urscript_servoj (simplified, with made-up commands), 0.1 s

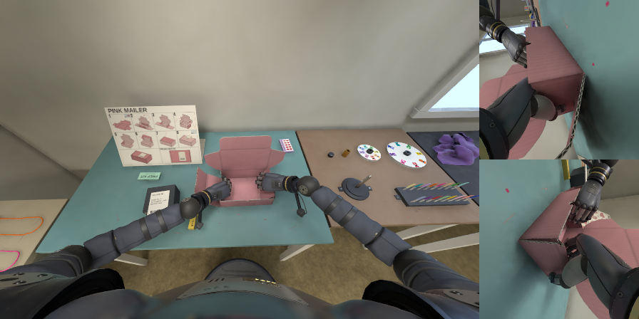R joints 17 38 -45 101 58 -37 -78, 502 -111 846, 63 6 -77, -10 100 0, 42, tips 15 18 124, 21 79 126, 4 71 126, -13 70 122, -28 72 109. L joints 14 39 -58 103 -16 -20 -15, 493 94 837, 84 7 -54, -9 100 -1, 0, tips 15 -39 124, 23 -51 126, 4 -51 124, -12 -50 121, -27 -48 108. Torso joints 794. Base. Head 2 52. Camera 123 3 1499, 62 2 -79, 3 -100 0
right: servoj([0.2951, 0.6703, -0.7782, 1.7552, 1.0179, -0.6416, -1.3670])
right: rq_move(144)
right: set_thumb([0.015, 0.018, 0.124])
right: set_index([0.021, 0.079, 0.126])
right: set_middle([0.004, 0.071, 0.126])
right: set_ring([-0.013, 0.070, 0.122])
right: set_little([-0.028, 0.072, 0.109])
left: servoj([0.2394, 0.6818, -1.0174, 1.7974, -0.2769, -0.3501, -0.2580])
left: rq_move(255)
left: set_thumb([0.015, -0.039, 0.124])
left: set_index([0.023, -0.051, 0.126])
left: set_middle([0.004, -0.051, 0.124])
left: set_ring([-0.012, -0.050, 0.121])
left: set_little([-0.027, -0.048, 0.108])
set_torso([0.794])
set_base([0.000, 0.000, 0.0000])
set_head([0.0340, 0.9060])

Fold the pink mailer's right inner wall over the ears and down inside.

right: servoj([0.2945, 0.6754, -0.7792, 1.7371, 1.0386, -0.6201, -1.3938])
right: rq_move(156)
right: set_thumb([0.015, 0.021, 0.124])
right: set_index([0.021, 0.074, 0.125])
right: set_middle([0.004, 0.068, 0.125])
right: set_ring([-0.013, 0.068, 0.122])
right: set_little([-0.028, 0.070, 0.109])
left: servoj([0.2280, 0.6713, -1.0049, 1.7729, -0.2967, -0.3324, -0.2571])
left: set_thumb([0.019, -0.069, 0.109])
left: set_index([0.019, -0.032, 0.118])
left: set_middle([0.004, -0.046, 0.121])
left: set_ring([-0.011, -0.046, 0.119])
left: set_little([-0.027, -0.049, 0.108])
set_base([0.000, 0.000, -0.0003])
set_head([0.0321, 0.9058])
